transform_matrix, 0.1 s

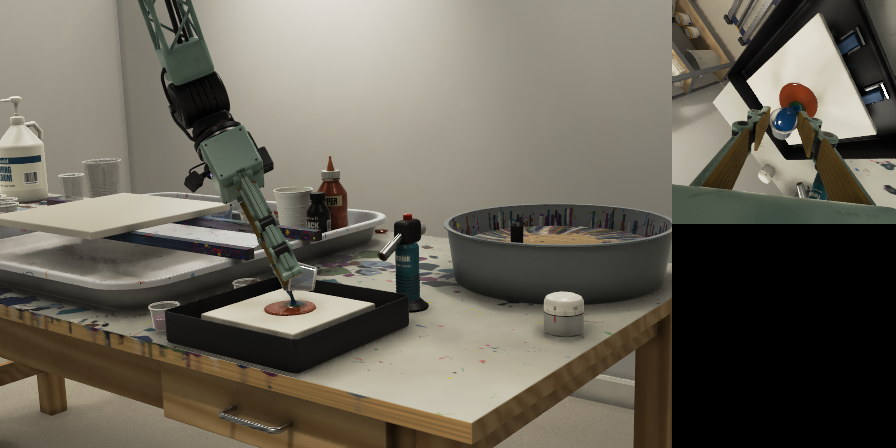R 736 -365 890, -4 -59 -81, 65 60 -47, 51. Base. Camera -361 -1372 1236, 76 62 -18, 63 -78 -4
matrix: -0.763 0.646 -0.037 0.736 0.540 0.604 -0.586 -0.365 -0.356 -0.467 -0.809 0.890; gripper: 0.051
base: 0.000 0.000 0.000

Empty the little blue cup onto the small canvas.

matrix: -0.626 0.779 -0.045 0.733 0.596 0.440 -0.672 -0.361 -0.503 -0.448 -0.739 0.890; gripper: 0.049
